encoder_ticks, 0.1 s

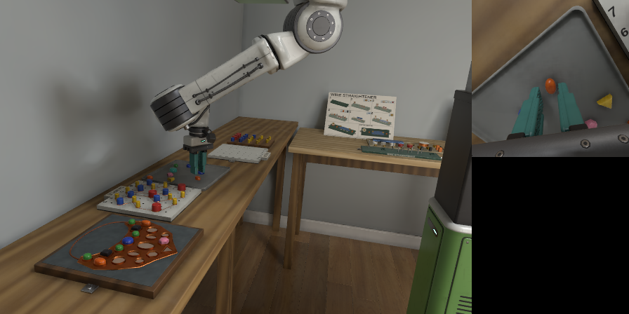R joints -23 58 96 95 -58 -87 -43, 688 -238 41, 0 0 -100, 52 85 0, 24. Torso joints 541. Base. Camera 279 904 431, 22 -94 -27, -97 -25 5
1789,2708,3144,3125,1393,1056,1557,24,541,0,0,2048

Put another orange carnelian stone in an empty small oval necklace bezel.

1789,2705,3146,3121,1396,1060,1559,24,541,0,0,2048
